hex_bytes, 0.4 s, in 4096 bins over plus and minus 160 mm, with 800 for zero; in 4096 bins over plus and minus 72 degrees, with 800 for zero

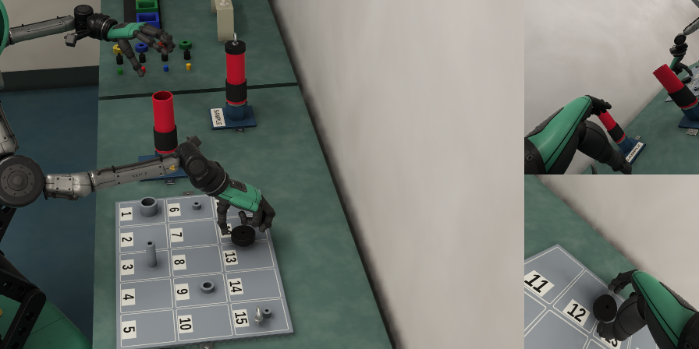R -44 1146 1440, -1 100 -1, 98 1 22, 63, tips 15 8 124, 24 86 126, 7 86 125, -10 40 66, -22 39 59. L -278 1028 1958, 64 70 -32, -63 71 31, 96, tips 15 12 123, 21 -106 124, 4 -106 125, -12 -107 122, -28 -104 102. Base. Camera 1184, 0 58 82, 100 0 0

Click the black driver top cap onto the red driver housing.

7FF808895800800800574800800800800800800800800800800800800800800800800800800800800800000800800800800800800800800800800800800800800800800800800
